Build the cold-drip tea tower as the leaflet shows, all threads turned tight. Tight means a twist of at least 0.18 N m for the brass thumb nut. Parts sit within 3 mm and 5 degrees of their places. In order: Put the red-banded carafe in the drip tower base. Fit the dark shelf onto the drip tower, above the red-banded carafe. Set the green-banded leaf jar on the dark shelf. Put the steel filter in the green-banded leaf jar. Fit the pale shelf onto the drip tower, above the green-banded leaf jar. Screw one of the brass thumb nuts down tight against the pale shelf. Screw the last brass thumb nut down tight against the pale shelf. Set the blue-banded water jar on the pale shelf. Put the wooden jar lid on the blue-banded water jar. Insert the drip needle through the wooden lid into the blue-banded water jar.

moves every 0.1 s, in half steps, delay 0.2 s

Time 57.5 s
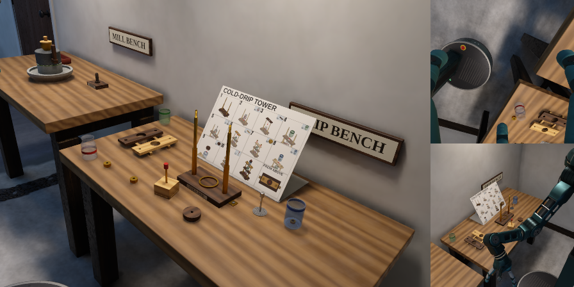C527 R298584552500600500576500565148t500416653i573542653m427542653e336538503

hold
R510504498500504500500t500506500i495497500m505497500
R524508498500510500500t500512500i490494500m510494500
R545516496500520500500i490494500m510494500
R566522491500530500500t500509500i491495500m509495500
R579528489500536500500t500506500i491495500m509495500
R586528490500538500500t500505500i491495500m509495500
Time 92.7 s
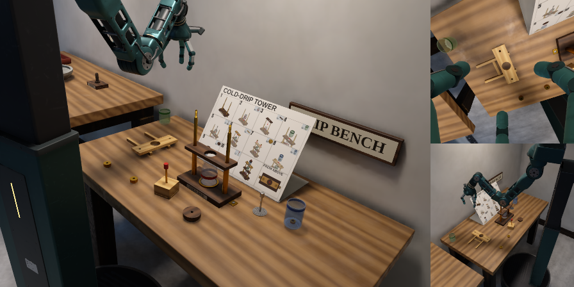C527 R466580589500600499489499401093t500445653i547527652m453527652e441561523

R464500600503486501500
R461500599503484501500
R461500597502484499500
R462500592502486499500
R465502579503488501500
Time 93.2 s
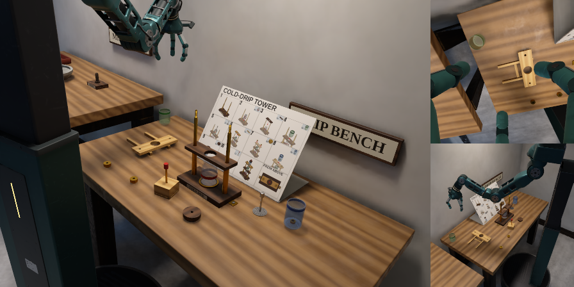C527 R456580616500600499503499400093t500445653i547527652m453527652e438547540

R471502559503490501500
R483500537503494501500
R493500517
R500500504
hold
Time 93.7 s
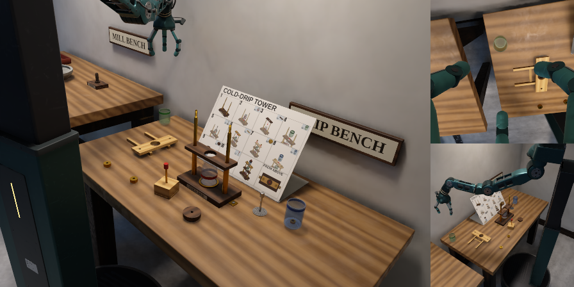C527 R447580634500600499514499401093t500445653i547527652m453527652e436529553

hold
hold
hold
R500504500
R500514500e500514500
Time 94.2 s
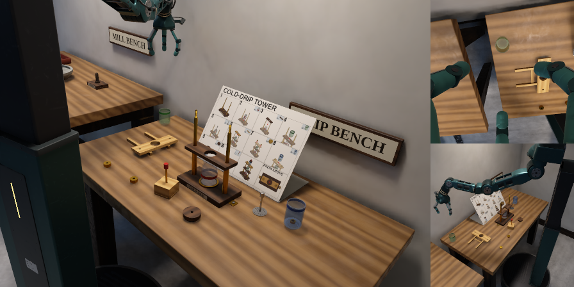C527 R447580635500600500514500401093t500445653i547527652m453527652e435528553

R500524500e500526500
R500532500e500536500
R501540502e500540500
R500550500e500544500
R500552500e500544500
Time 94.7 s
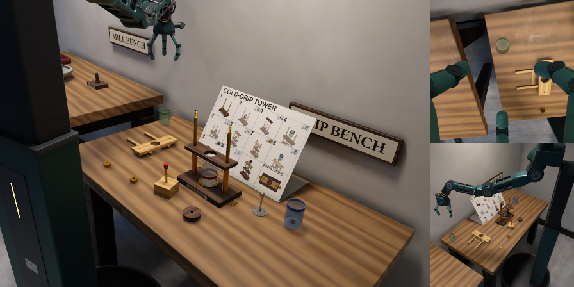C527 R447586635500600500514500401093t500445653i547527652m453527652e435533553

R500550500e500544500
R500544500e500544500
R500544500e500544500
R500544500e500544500
R499544498e500544500
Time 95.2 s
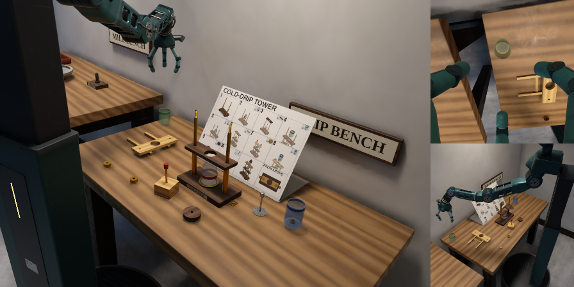C527 R447600635500600500514500401093t500445653i547527652m453527652e435545553

R500540500e500542500
R500540500e500542500
R500540500e500542500
R500542500e500542500
R500542500e500542500
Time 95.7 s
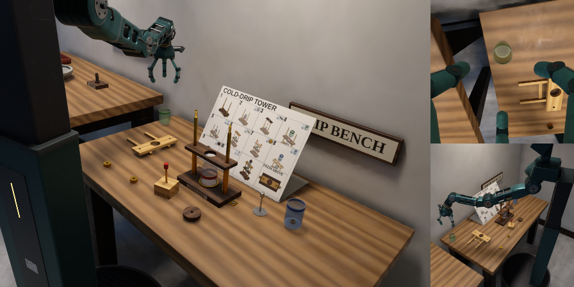C527 R447611635500600500514500401093t500445653i547527652m453527652e435557553

R500540500e500542500
R502540499e500542500
R502540499e500542500
R500542500e500542500
R500542500e500542500
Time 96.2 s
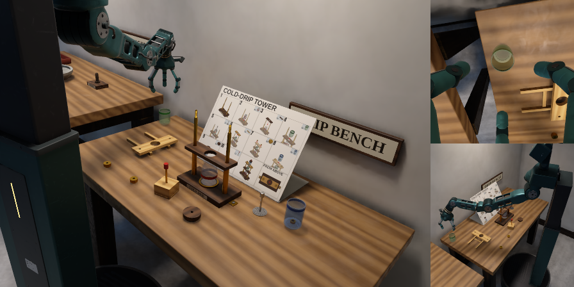C527 R447623635500600500514500401093t500445653i547527652m453527652e435568553

R500540500e500542500
R500542500e500542500
R500540500e500542500
R500538500e500542500
R500530500e500542500
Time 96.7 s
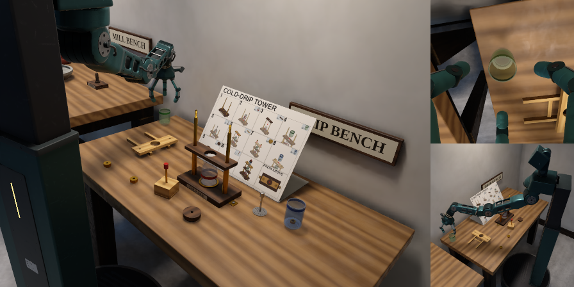C527 R447634635500600500514500401093t500445653i547527652m453527652e436580553

R500520500e500530500
R500510500e500514500
hold
hold
R499514498t500503500i497498500m503498500
